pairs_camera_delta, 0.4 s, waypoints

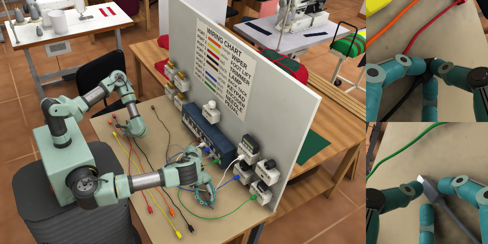R 129 376 1467, 36 93 -8, -32 20 93, 24, tips 0 -14 146, 20 11 146, -20 11 146. L -320 40 1820, -40 0 91, -30 -95 -13, 10, tips 0 13 147, 13 -3 143, -13 -3 143. Base. Camera 1287, 2 -74 -68

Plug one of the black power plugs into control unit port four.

R: position x=+0 y=+0 z=+0 rotation rx=-0.1 ry=+0.0 rz=+0.0 grip=-5 thumb thumb_x=+0 thumb_y=+1 thumb_z=+0 index index_x=-3 index_y=-2 index_z=+0 middle middle_x=+4 middle_y=-2 middle_z=+0 | L: position x=+0 y=+0 z=+0 rotation rx=+0.2 ry=+0.2 rz=+0.1 grip=-10 thumb thumb_x=+0 thumb_y=-2 thumb_z=-1 index index_x=-24 index_y=+4 index_z=-14 middle middle_x=+24 middle_y=+3 middle_z=-14 | base forward=+0 left=+1 turn_left=+0.0
